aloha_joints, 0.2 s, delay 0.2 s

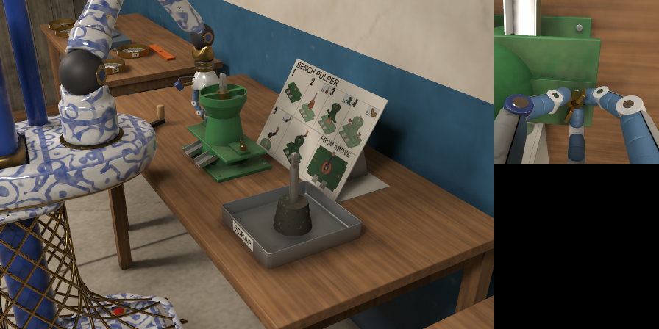R joints -51 40 -27 110 22 37 -56, 441 198 879, 0 -8 -100, 38 92 -7, 12, tips 0 -16 146, 11 7 145, -12 7 146. Torso joints 572. Base. Camera -77 -1374 1564, 34 82 -46, 92 -39 -1
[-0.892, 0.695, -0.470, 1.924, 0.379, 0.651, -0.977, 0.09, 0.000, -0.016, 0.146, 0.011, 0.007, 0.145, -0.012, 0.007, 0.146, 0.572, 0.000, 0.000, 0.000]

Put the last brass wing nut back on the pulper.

[-0.888, 0.702, -0.464, 1.924, 0.383, 0.643, -0.979, 0.07, 0.000, -0.016, 0.146, 0.012, 0.006, 0.145, -0.012, 0.007, 0.146, 0.572, 0.000, 0.000, 0.000]
